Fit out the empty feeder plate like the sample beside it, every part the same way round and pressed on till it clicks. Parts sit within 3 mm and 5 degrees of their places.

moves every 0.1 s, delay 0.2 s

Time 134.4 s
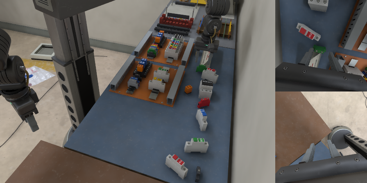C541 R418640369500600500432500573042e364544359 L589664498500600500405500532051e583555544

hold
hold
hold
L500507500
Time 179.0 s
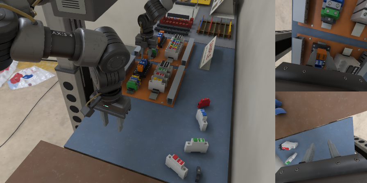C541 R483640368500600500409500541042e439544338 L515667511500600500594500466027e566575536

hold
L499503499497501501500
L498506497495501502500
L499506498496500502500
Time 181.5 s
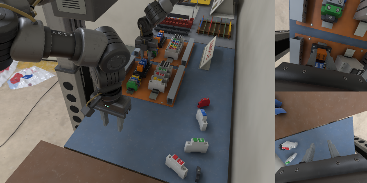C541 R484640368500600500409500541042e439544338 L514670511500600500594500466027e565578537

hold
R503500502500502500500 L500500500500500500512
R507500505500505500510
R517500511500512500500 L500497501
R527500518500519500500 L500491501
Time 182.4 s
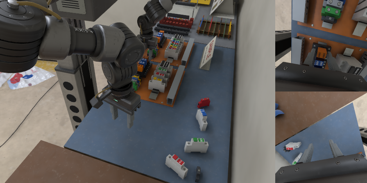C541 R493640375500600500421500562052e453544338 L514667511500600500594500466039e566575536

R571501548500551500500 L516493522500498500500
R572504549499552500500 L523497534500497500500
R573512550500553500500 L531496548500496500500
R572520550500553499500 L537494558500496500500e505481599
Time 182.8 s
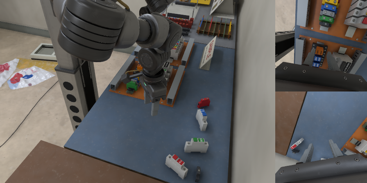C541 R518641391500600500472500596052e486544348 L517659515500600500594500467039e569568539

R571526549500553499500 L539490567500495500500e494474615
R570528548499552499500 L539487573500495500500e479468622
R566530545499549499500 L536483577500495500500
R561529541499545499500 L533480578500495500500
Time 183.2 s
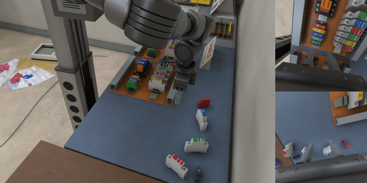C541 R547647411499600500542500591052e513551369 L531656536500600500596500472039e571561575

R550528533500538499500 L527477575500495500500e434477598
R540526524500530499500 L522476570500495500500
R526520514500520499500 L516478559501496500500
R516512507499512499500 L512482547501497500500
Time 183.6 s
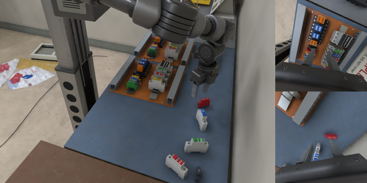C541 R571659429499600500587501550052e527563396 L544649566500600499598500479039e551549619

R508505501499506499500 L508487532
R504503499 L505491520
R502501499 L502496509500499500500
hold
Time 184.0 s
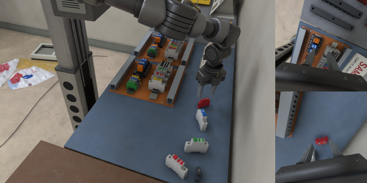C541 R578664434499600500595501531052e531568409 L549642586499600500599500483039e531545637

hold
hold
hold
hold
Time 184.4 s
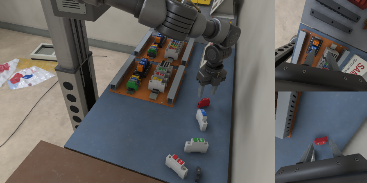C541 R579665434500600500595500531052e531568409 L550641589499600499599500484039e528545639

R499500499
hold
hold
R500500499
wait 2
R499507500500501500500
R499514499
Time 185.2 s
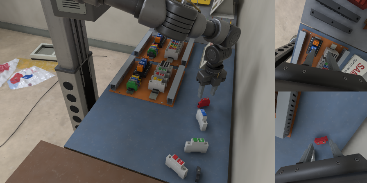C541 R579665433500600500595500531052e531568409 L549641589499600500599500484039e528545639

R499519499500501500500
R500517499500501500471
R500512500
hold
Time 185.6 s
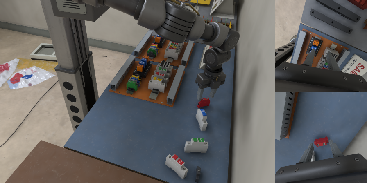C541 R578668433500600500595500530052e530571411 L549641589499600500599500484039e528545639

hold
R499500500
hold
R499498500
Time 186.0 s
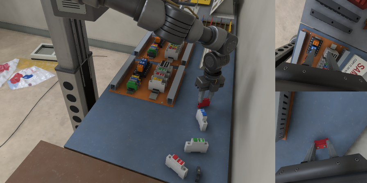C541 R578672433500600500596501529035e530573412 L549641589499600500599500484039e528545639

R498486501
R496471502501501500500
R488455507501503500500 L500499500
R478448512500505500500e499466469
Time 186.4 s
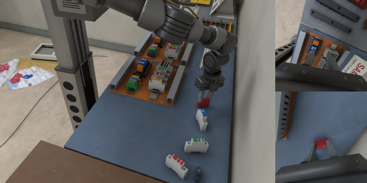C541 R578671433500600500596501529035e530572411 L550641589499600500599500484039e528545639

R465457520500508500500e499465474
R453474526500511501500e499473483
R440490534500514501500e499485491
R432498540500516501500e503491503
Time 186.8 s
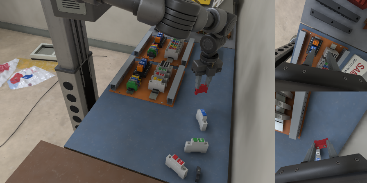C541 R571653437501600500597499523035e530560400 L550640588499600500599500484039e528545639

R426501543500518501500e506496513
R424501544501518501500e510495525
R424501543501518501500e511501535
R425500543500518501500e514500549
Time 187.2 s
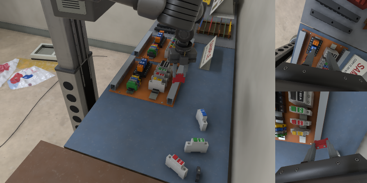C541 R546650452501600500600499502035e530556399 L550640589499600500599501484039e528545639

R432500539500517502500e512504554
R441502534500514501500e509509553
R455510525500511501500e502520542
R465517519500508501500e499523534
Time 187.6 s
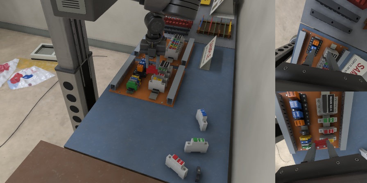C541 R517650468501600500598499478035e535556416 L550640589499600500599500484039e528545639

R479518511500505501500e497521520
R490514505
R496509502500501500500
R499505501
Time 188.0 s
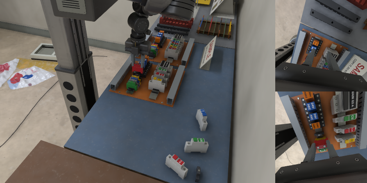C541 R503655476500600500594500467035e535563430 L550640589499600500599500484039e528545639

hold
hold
hold
R499504499
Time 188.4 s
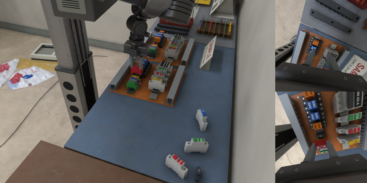C541 R502658476500600500594500466035e534566431 L550640589499600500599500484039e528545639

R499509499
R499514500
R500517500
R500518500
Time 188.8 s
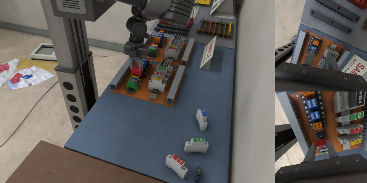C541 R502660476500600500594500466035e534567430 L550640589499600500599500484039e528545639

R501517499
R500514500
R500510500
R499508500
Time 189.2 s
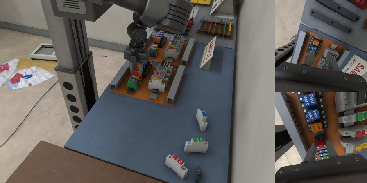C541 R502667476500600500594500466035e532573429 L550640589499600500599500484039e528545639

R500508500
R500510500
R500511500
R500512500
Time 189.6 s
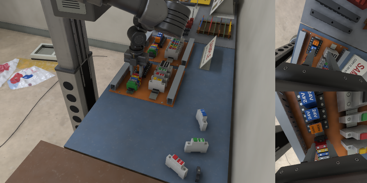C541 R502670476500600500594500466035e531576429 L550640589499600500599500484039e528545639

R500514500
hold
R499513500
R499506500
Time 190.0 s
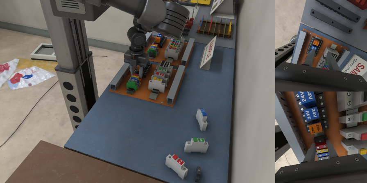C541 R502671476500600500594500466035e530577428 L549640589500600500599500484039e528545639

R499500500
R499498500
hold
hold
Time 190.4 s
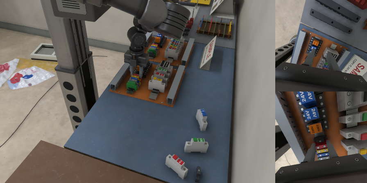C541 R502671476500600500594500466035e531577428 L550641589499600500599501484039e528545639

hold
hold
R500500500
hold
hold
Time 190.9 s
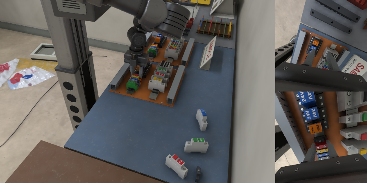C541 R502671476500600500594500466035e530577428 L550640589499600500599500484039e528545639

hold
R500500500500500500512
hold
hold
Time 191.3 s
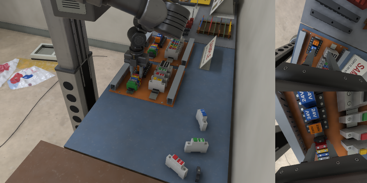C541 R502671476500600500594500466035e530577428 L550640589499600500599500484039e528545639

hold
R499495499
R500483500
R501473497501501500493
R504472491501504500500
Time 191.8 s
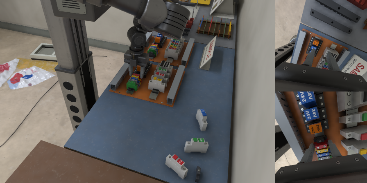C541 R502670476500600500594500466047e531577428 L550640589499600500599500484039e528545639

R507480480500507500500
R513490468500511500500
R518497454500515500500
R522500440500519501500
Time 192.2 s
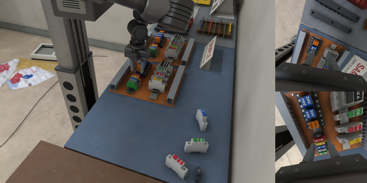C541 R503661473500600500592500462040e533569425 L550641589499600499599500484039e528545639

R527500430500523500500e477484419
R529501424500525500500e468482417
R531500421500526500500e461480421
R531500420500527500500
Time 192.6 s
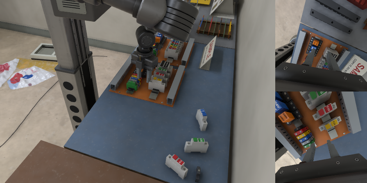C541 R512660451500600500580500440040e528565398 L550640589499600499599500484039e528545639

R532500419500527500500
R531500420500526500500
R532500420500526500500
R532500420499527500500e471488473
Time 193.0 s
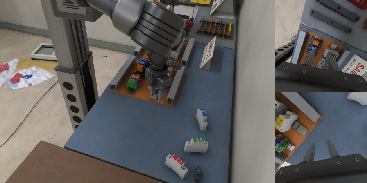C541 R524660420500600500553501415040e512558370 L550640589499600500599500484039e528545639

R531500420499527500500e479490482
R532500420499527499500
R531500422500526499500
R528500427500524500500
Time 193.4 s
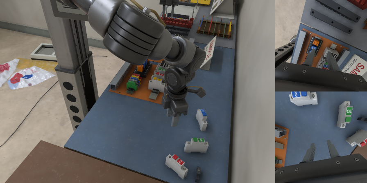C541 R537660388499600500520501402040e500554358 L550640589500600500599500484039e528545639

R524502437499521500500
R520510450499517500500
R516516463499513500500
R511518477499508500500
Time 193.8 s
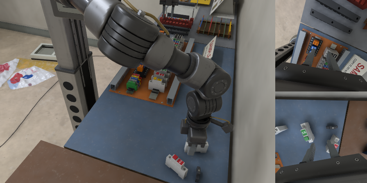C541 R547660362500600501490501401040e498555357 L550640589500600500599500484039e528545639

R506516489499504500500
R502511496
R501505499
hold
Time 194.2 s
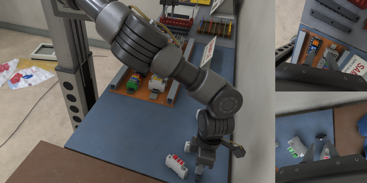C541 R553666348499600500474500404040e504562363 L550640589499600500599500484039e528545639

hold
hold
R500500500
hold
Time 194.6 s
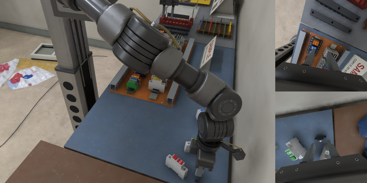C541 R553667348500600500473500404040e504563364 L550640589500600500599500484039e528545639

R500506500
R500512501
R500518502
R500518501500500500471
R500513500
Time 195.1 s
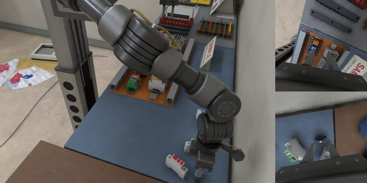C541 R553670348500600500473500404040e505565365 L550640589500600500599500484039e528545639

hold
hold
hold
hold
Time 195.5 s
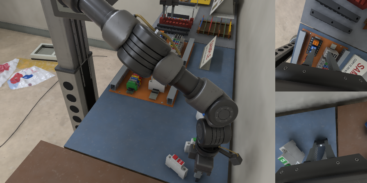C541 R554675348500600500473500404024e506569368 L550640589499600500599500484039e528545639

hold
R500499500
R500496500
R498482502500499500500e493480488
R496465506500498500500
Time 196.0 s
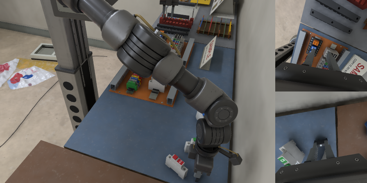C541 R554674348500600500473500404023e506569368 L550640589499600500599500484039e528545639

R491456516500494500500
R486458527501490500500
R478471540501484500500
R473486551500480500500e482482485
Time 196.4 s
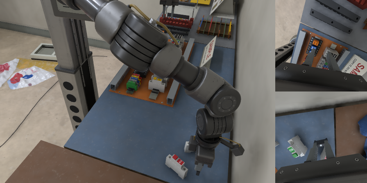C541 R553666350500600500475500403023e502559361 L550640589499600500599501484039e528545639

R466497563500475501500e488492491
R462500572500472501500e496496497
R460500576501470501500e503500502
R459501577501470500500e513502509
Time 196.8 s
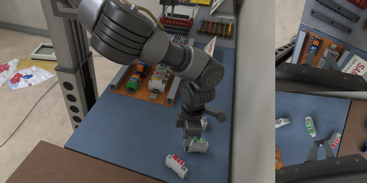C541 R542656369500600499502499400023e495551354 L550640589499600500599500484039e528545639

R459501577501470500500
R460501577501470501500
R459500578500470501500
R459500577500470501500
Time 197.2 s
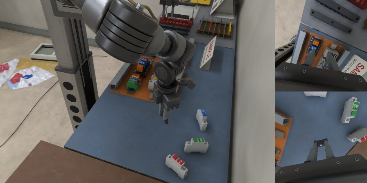C541 R526656399501600500541499409023e498552357 L549640589499600500599500484039e528545639

R460500576500470500500e553519563
R461500574500471501500e554519577
R465500566500474501500e545520581
R470500556500478500500e534518576
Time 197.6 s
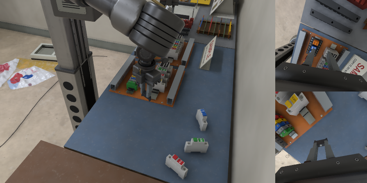C541 R510656429501600500574500433023e516559375 L550640589499600500599500484039e528545639

R477502542500484500500e522514562
R483505530500488500500e514509550
R490508517500493500500e508504531
R495510508501496500500e503501516
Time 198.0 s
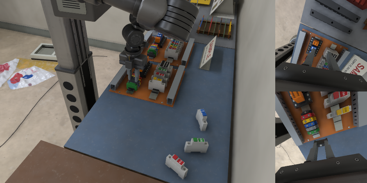C541 R497656452500600500591500459023e530566405 L550641589499600499599500484039e528545639

R499509502
R500506500
hold
hold
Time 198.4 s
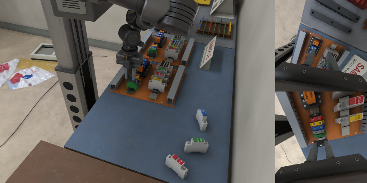C541 R495660457500600500594500466023e532567414 L550640589499600500599500484039e528545639

hold
hold
R500500500
R500500501
hold
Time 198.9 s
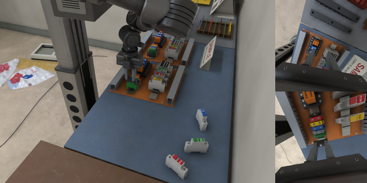C541 R495660457500600501594500466023e532568413 L550640589499600500599500484039e528545639

hold
hold
R500504500499500500500
R500508499
R499514499
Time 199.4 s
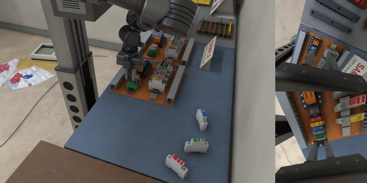C541 R495660457500600501594500466023e532568414 L550640589499600500599500484039e528545639

R500517499
R500519500
R500517500
R499513500
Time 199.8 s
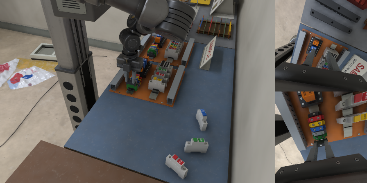C541 R495665457500600500594500466023e530572413 L550640589499600500599500484039e528545639

R500510500
R500509500
R500509500
R500510500
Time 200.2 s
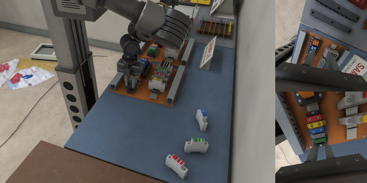C541 R495671457500600500594500466023e528577411 L550640589499600500599500484039e528545639

R500510500e493512493
R500511500e491515491
R500513500e490517492
R500514500e491516494
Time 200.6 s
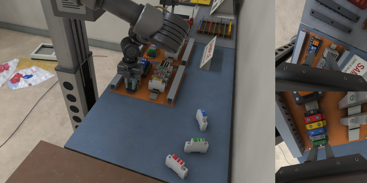C541 R495673457500600500594500466023e527580410 L550640589500600500599500484039e528545639

R500512500e494512497
R500505500e499504500
R500498500
R500497500
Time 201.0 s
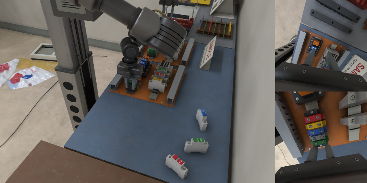C541 R495674457500600500594500466023e525582408 L549641589500600500599500484039e528545639

hold
hold
R500496500
hold
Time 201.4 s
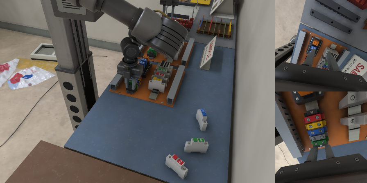C541 R495674457500600500594500466023e525582408 L550641589499600500599501484039e528545639

hold
R500500500
hold
hold
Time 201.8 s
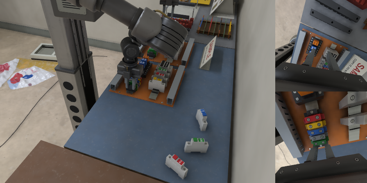C541 R495674457500600500594500466023e525582408 L550640589499600500599500484039e528545639

hold
R500500500500500500512
hold
hold
